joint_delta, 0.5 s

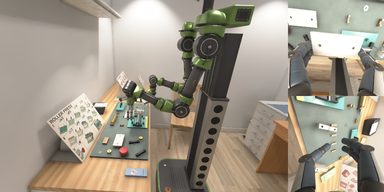R joints -5 -19 126 -3 -110 -3, 414 -199 971, 61 4 -79, 79 12 61, 28, tips 0 -23 145, 12 22 146, -12 22 146. L joints -6 7 107 41 -104 110, 493 107 1007, 0 0 -100, 0 -100 0, 111, tips 0 65 146, 12 -63 147, -12 -63 147. Torso joints 750. Base. Camera 378 1008 1510, 2 -93 -37, -100 -4 3

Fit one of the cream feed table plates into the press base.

R743516456816505905501t500500500i500500500m500500500 L326409603453589634485t500481503i500515502m500513502 B500500500
